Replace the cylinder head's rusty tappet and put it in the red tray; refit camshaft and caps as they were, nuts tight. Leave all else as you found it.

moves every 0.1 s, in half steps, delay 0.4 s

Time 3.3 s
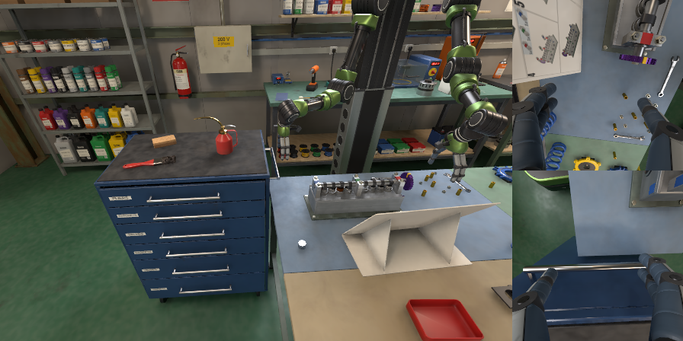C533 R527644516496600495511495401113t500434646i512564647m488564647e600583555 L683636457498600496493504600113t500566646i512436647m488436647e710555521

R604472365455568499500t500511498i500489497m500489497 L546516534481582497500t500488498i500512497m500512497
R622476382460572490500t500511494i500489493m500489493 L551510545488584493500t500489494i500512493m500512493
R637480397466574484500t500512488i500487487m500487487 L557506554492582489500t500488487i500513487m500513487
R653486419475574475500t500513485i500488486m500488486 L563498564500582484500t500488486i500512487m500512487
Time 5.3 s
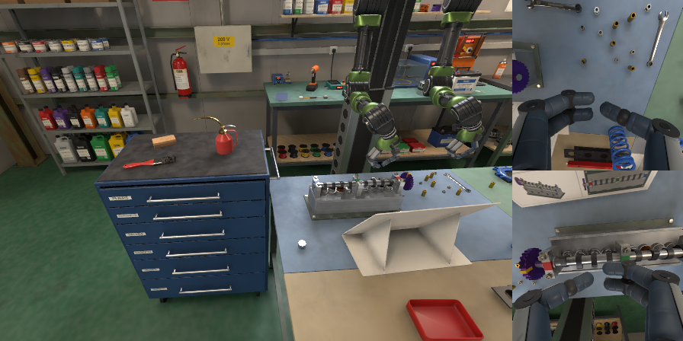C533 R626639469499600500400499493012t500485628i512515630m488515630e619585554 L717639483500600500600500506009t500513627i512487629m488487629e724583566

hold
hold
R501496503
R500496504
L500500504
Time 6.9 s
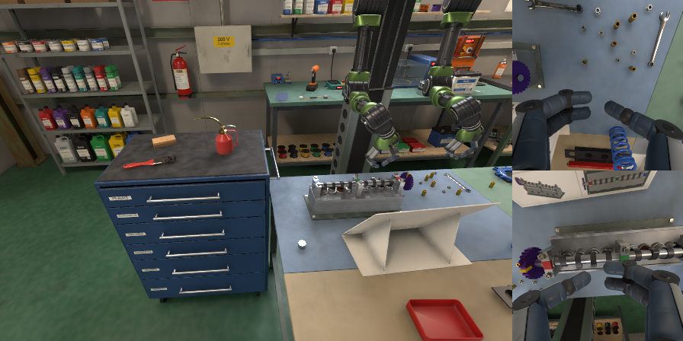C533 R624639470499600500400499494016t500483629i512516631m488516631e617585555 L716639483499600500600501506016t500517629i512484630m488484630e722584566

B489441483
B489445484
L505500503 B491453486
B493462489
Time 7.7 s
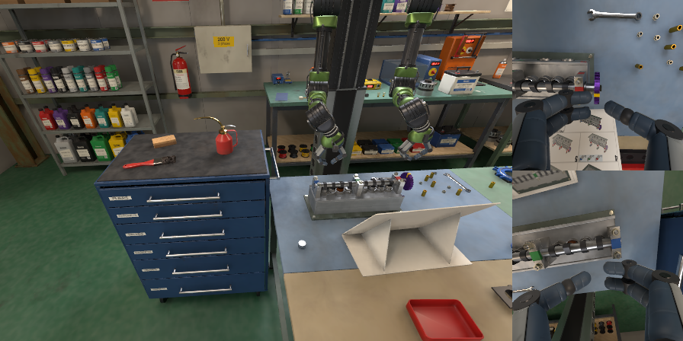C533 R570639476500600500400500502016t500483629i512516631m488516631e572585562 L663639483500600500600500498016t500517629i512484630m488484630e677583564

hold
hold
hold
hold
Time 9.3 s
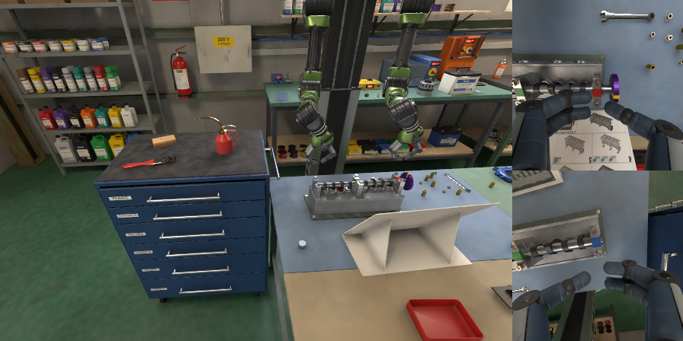C533 R563639478500600500400500503016t500483629i512516631m488516631e564585563 L655639483500600500600500497016t500517629i512484630m488484630e670583564

R501526503500572500500 L501526503500572500500
R499526502498574499500 L502526501498574499500
R501526503498576499500 L500526500497574501500
R500526500497574501500 L501528498497574501500
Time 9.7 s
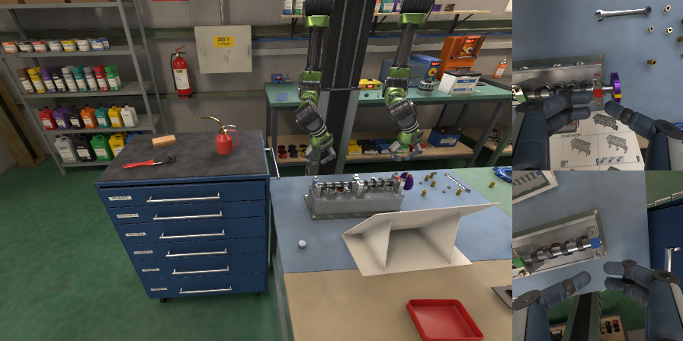C533 R563640477500600500401500515016t500483629i512516631m488516631e565585565 L655640482500600500599500485016t500517629i512484630m488484630e670584566

R501526498499576502500 L501528498499576502500
R500526500499572502500 L503528499498572499500
R502520501498560499500 L502522501497560501500
R501516503498546499500 L502516501497546501500
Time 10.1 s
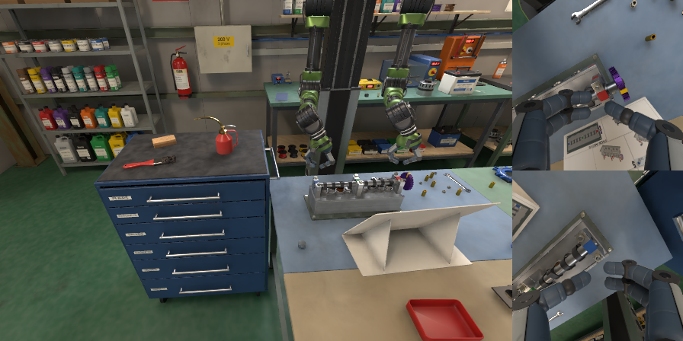C533 R562645478500600501417500555016t500483629i512516631m488516631e566586571 L655645482500600501583500445016t500517629i512484630m488484630e673585572

R502508501498526499500
L499502502500512500500
hold
hold
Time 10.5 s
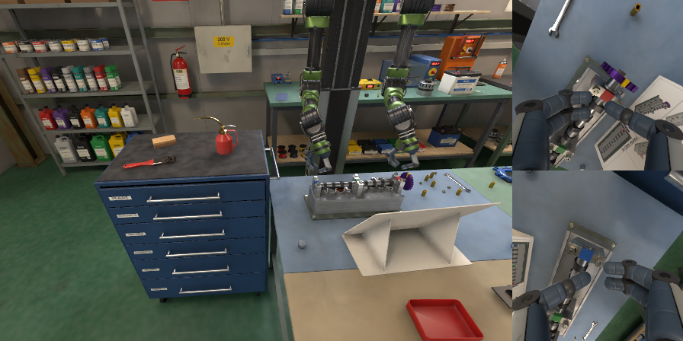C533 R562650477500600501448499585016t500483629i512516631m488516631e568586577 L655650482501600501553500415016t500517629i512484630m488484630e675586578

hold
R498512504499500502500 L501514503
R498526504 L502528501499500502500
R498532504 L502532501
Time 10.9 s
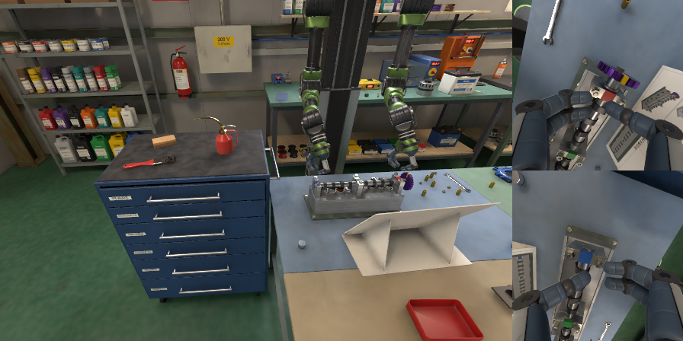C533 R563651477501600500458500591016t500483629i512516631m488516631e568586578 L655651482500600500542500409016t500517629i512484630m488484630e676586579

R501526503 L502526501
R500520500 L501520503
R501516503 L501518503
R501510503
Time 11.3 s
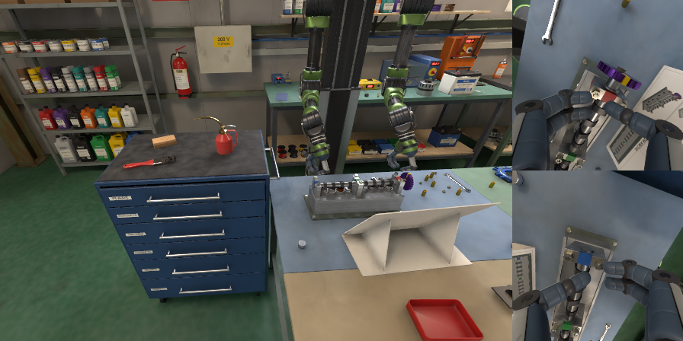C533 R562652477500600500458500591016t500483629i512516631m488516631e568586578 L655652482500600500542500409016t500517629i512484630m488484630e676586579

R501504503
hold
hold
hold
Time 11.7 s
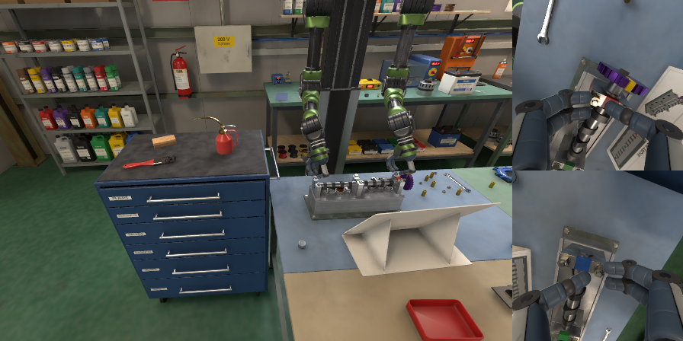C533 R562657477500600500458500591016t500483629i512516631m488516631e568586577 L655657482500600500542500409016t500517629i512484630m488484630e676586578

R499502502 L500502500
L500504500
R499504502 L501506503
R502504501 L501504503
R502506501 L501504503
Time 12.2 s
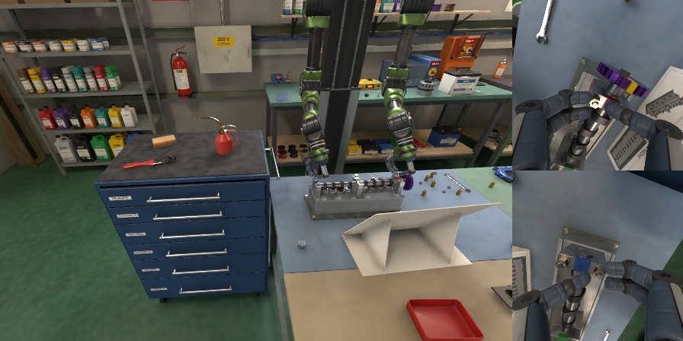C533 R562658477500600500458500591016t500483629i512516631m488516631e568586577 L655658482500600500542500409016t500517629i512484630m488484630e676586578

R502506501 L501504503
R501504503 L501506503
R501504503 L501506503
R501504503 L499506502
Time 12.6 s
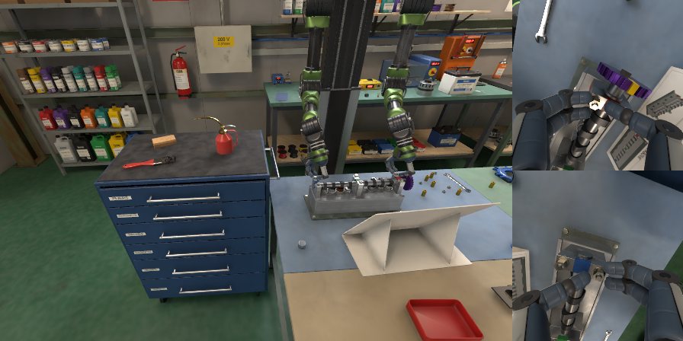C533 R562659477500600500458500591016t500483629i512516631m488516631e568586577 L655659482500600500542500409016t500517629i512484630m488484630e676586578

R501498503 L501498503
Rt500500501 L499498502
hold
Lt500500501
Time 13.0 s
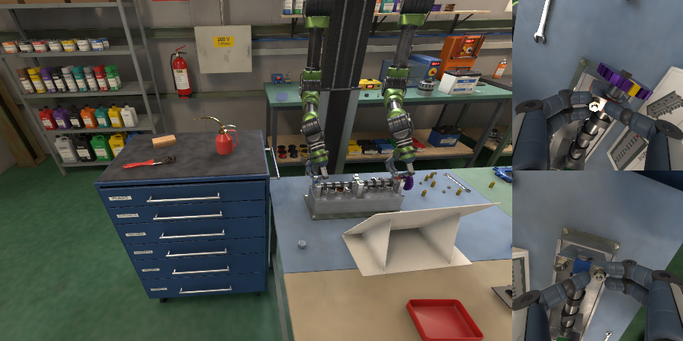C533 R562660477500600500458500591015t500483629i512516631m488516631e568586577 L655660482500600500542500409015t500517629i512484630m488484630e676586578

hold
hold
R499500502 L501500503
R499502502
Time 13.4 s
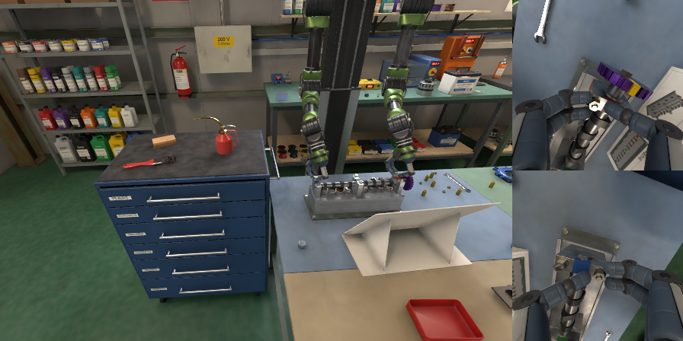C533 R562659477500600500458500591015t500483630i512516631m488516631e568586577 L655659482500600500542500409015t500517629i512484630m488484630e676586578

R499504502 Lt500501501
hold
R501498503
hold
hold
Rt500499500
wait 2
R500498500500486500500 L502498501500484500500
R500498500500472500500t500504500i500496500m500496500 L502498501500472500500t500496500i500504500m500504500
R500498500500472500500t500505500i500495500m500495500 L502498501500472500500t500495500i500505500m500505500
R502498501500482500500t500505500i500495500m500495500 L500498500500482500500t500494499
R501498503500490500500t500505500i500495500m500495500 L499498502500490500500t500495500i500502500m500505500
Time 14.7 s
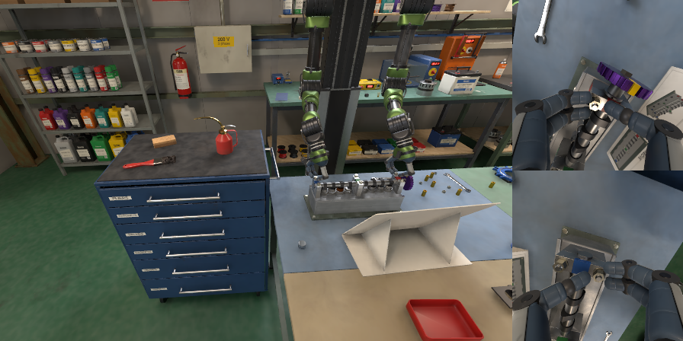C533 R562659477500600500458500591016t500483629i512516631m488516631e568586577 L655659482500600500542500409016t500517630i512484630m488484630e676586578

R501498503500494500500t500505500i500495500m500500499 L501498503500492500500t500495500i500499500m500505500
R502498501500494500500t500500499i500495500 L502498501500494500500t500495500i500499500m500505500
R503496499500486500500t500501499i500497500m500498499 L502498501500488500500t500499499i500501499m500500499
R504496502500448500500t500504497i500498498m500495498 L504498502500452500500t500497497i500505498m500502498
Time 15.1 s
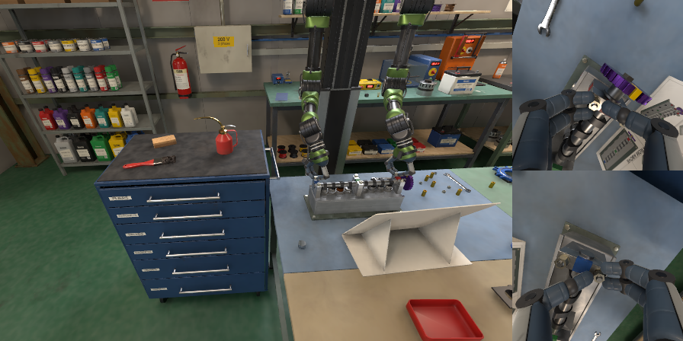C533 R562659477500600500446500584008t500487629i512512631m488512631e567586575 L655659481500600500554500416008t500513630i512488631m488488630e675586576

R505496503500406500500t500507496i500497497m500493498 L504498505500412500500t500494495i500508496m500504496
R504496505500374500500t500507496i500496496 L504496505500382500500i500506497m500505497
R503496506501362498500t500508496i500495497m500495498 L504496505501372498500i500506497m500505497
R502496508501358498500t500508496i500494496m500494497 L502496505501368498500t500493496i500506497m500506497
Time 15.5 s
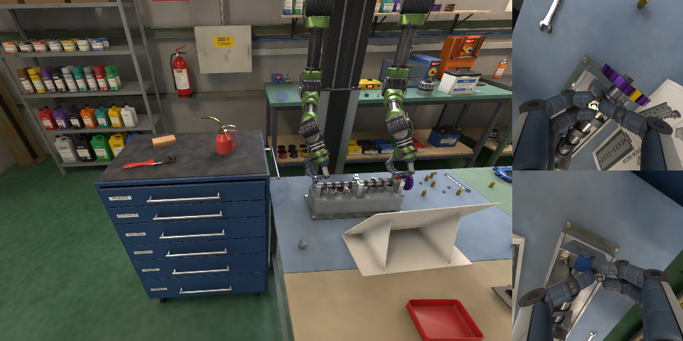C533 R562659477500600500442500581005t500488630i512508631m488512631e567586575 L656659481500600500558500419003t500509630i512487631m488491631e675586575

R502498510501358498500t500508495i500493495 L502496505501368498500t500492495i500507497m500506497
R500498509501358498500 L499498506500368500500i500508496m500506497
R498500508503368499500t500506496i500494496m500495497 L499498506502376501500t500494496i500506497m500504498
R498498508503410499500t500502499i500498499m500498499 L500498504502416501500t500498499i500502499m500501499
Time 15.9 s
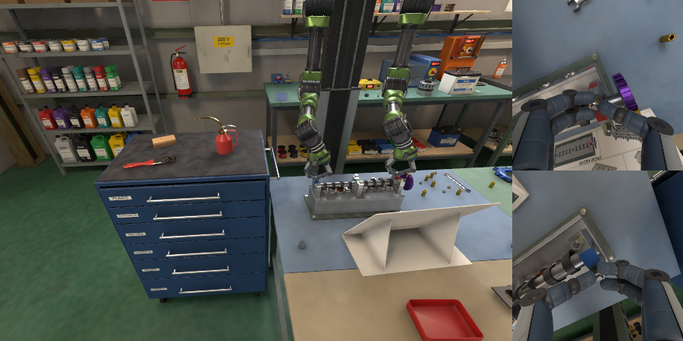C533 R563659477499600500409499540002t500490629i512508631m488510630e565585566 L656659482499600500590501456002t500509629i512489630m488491630e671584567

R499498506503466499500t500499500i500501500m500501500 L499498502502468501500t500501500i500499500m500499500
R500496504500540500500t500498500i500503500m500502500 L500496500500540500500t500502500i500498500m500497500
R499496502499596502500t500497500i500504500m500504500 L499494497500596500500t500503500i500496500m500497500
R499494502499630502500t500496500i500505500m500505500 L501494498500632500500t500504500i500495500m500495500
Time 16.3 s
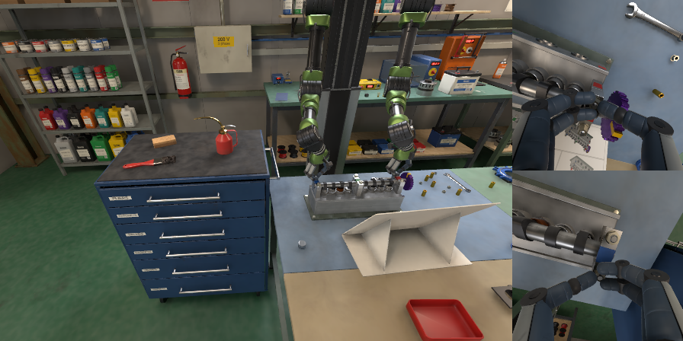C533 R563659478500600500414500449001t500490628i512508630m488510630e563582552 L656659483500600499591501541001t500509629i512489630m488492630e668581555

R500494500498644499500t500494500i500508500 L500494500500644500500t500506500i500495500m500495500
R501496498498646499500t500494500i500507500 L500498500498646499500t500506500i500498500
R503498495498648499500t500497501i500504500 L499500497498646499500t500503500i500501500
R501498494498648499500t500500501i500501500 L500500496497646501500i500501500m500498501
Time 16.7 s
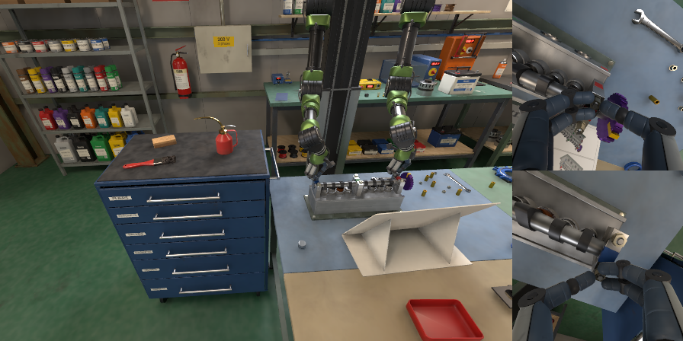C533 R563659478499600500412500453006t500488629i512510630m488512631e563582553 L656659482499600500593501536007t500512629i512487631m488490630e668581556

R501498494496646500500t500504501i500496500m500496500 L500500496497646501500t500496500i500504500m500504501
R500498496496636500500t500505500i500495500m500495500 L499500497497636501500t500495500i500505500
R502498496496624500500t500505500i500495500m500495500 L499502497496624500500t500495500m500505500
R502498496494598499500t500505500i500495500m500495500 L498502499495598502500t500495500i500501500m500505500
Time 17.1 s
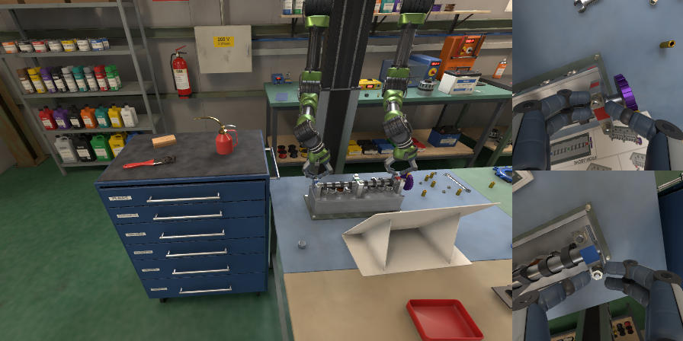C533 R562659478499600502406498534017t500482629i512517631m488516631e565585566 L655658482500600501588501453017t500518629i512483631m488485630e671585568

R501500498t500500499i500495500m500499500 L498502499t500495500i500499500m500501500
Ri500495500 L499502502496520503500t500495500
R501498498497500501500i500495500 L503500499499498502500t500495500m500499500
R502498496499478502500t500499500i500495500 L503500499502476501500t500499499i500502499m500502499
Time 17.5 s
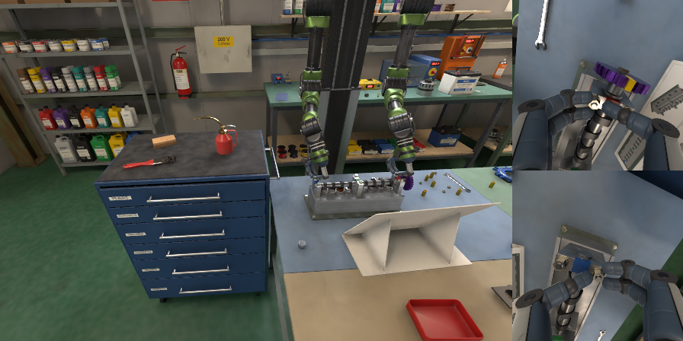C533 R562659477500600503460498592009t500486630i512513631m488512631e567586576 L655659481501600502525502403009t500513629i512487631m488488631e676586578

R503498499500442500500t500503499i500498499m500497499 L504498500502442501500t500497497i500505498m500505498
R504498500500410500500t500507497i500496497m500494497 L504500502500408500500t500495495i500508496m500509496
R504496500501382498500t500510494i500494495m500492495 L505498503500382500500t500493494i500508496m500509495
R506496501500368500500t500508495m500493496 L505498503500366500500t500493495
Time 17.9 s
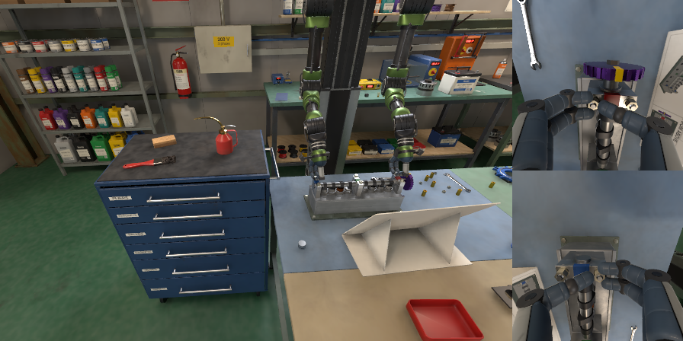C533 R562659477500600500484500599006t500486629i512508631m488512631e568586578 L655659481500600499502499400004t500508630i512486631m488489631e677586581

R504496505499360497500i500494496m500493496 L504496505500358500500
R505496507499356497500 L503496506499356497500m500507497
R504496509500356496500 L502498508501354498500t500493496
R504496509501356498500 L501498507501354498500
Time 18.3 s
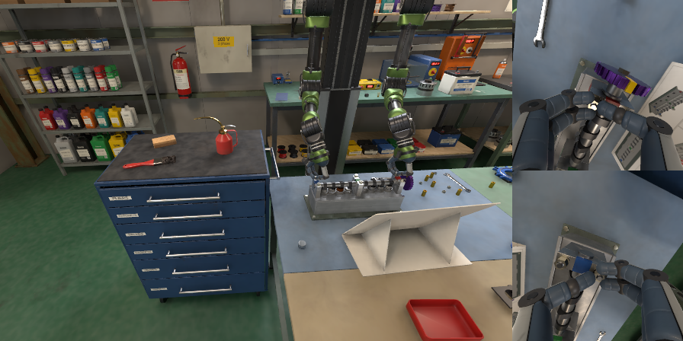C533 R562659477499600501444499583002t500489628i512507630m488510630e567586574 L656659481499600501545501411001t500508628i512488630m488491630e675586577

R500498509501358498500 L499500506502354501500t500496499i500505498m500504498
R498498508503362499500 L495500504502360501500t500498500i500503499m500502499
R499500506503400499500 L496500503503398499500
L496502503503446499500
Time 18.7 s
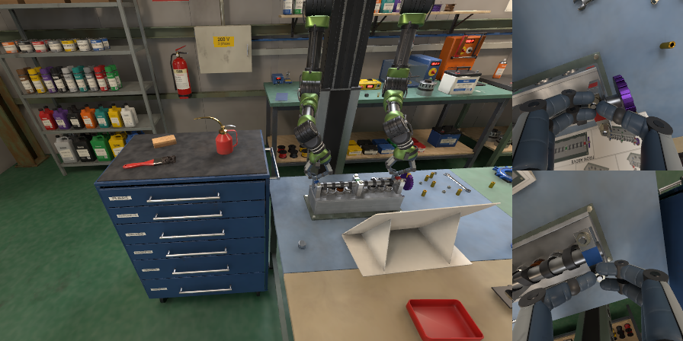C533 R563659477499600500401499512001t500490627i512507630m488509630e564585562 L656659482499600500597500475000t500507627i512488630m488492630e670584565

R499500506501484498500 L497502501
hold
Lt500496498m500503498
Rt500505498i500495498m500494497
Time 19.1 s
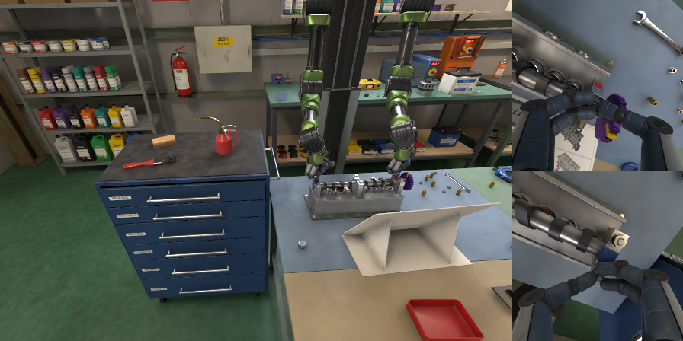C533 R563659478499600500422499438001t500490627i512507630m488509630e563582550 L656659483500600499585500553001t500508628i512488630m488492630e667580553

R500498504500506500500t500502499i500498499m500498499 L499500502499504502500t500499499i500501499m500501499
R502498505500514500500t500499500i500501500m500501500 L500500500499512502500t500501500i500499500m500499500
R501496503499552502500t500498500i500502500m500502500 L500498500499550502500t500502500i500498500m500498500
R499494502499594502500t500496500i500503500m500503500 L499496497499594502500t500504500i500497500m500497500
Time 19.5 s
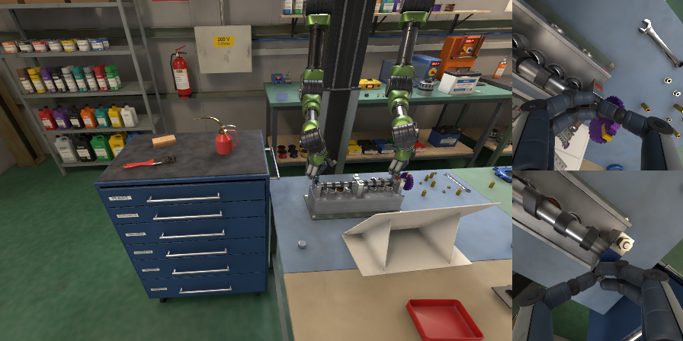C533 R563659478500600500427500432001t500490627i512507630m488509630e563581549 L656659483501600500581500559001t500508628i512488630m488492630e667580552

R500494500499630502500t500496500i500504500m500504500 L499496497500630500500t500504500i500495500m500495500
R500494500498642499500i500504500 L500496500500644500500t500506500i500495500m500494500
R501496498498646499500i500504500 L500498500501646498500t500506501i500498500
R499498497498648499500t500501500 L499498497498648499500t500504501i500501500
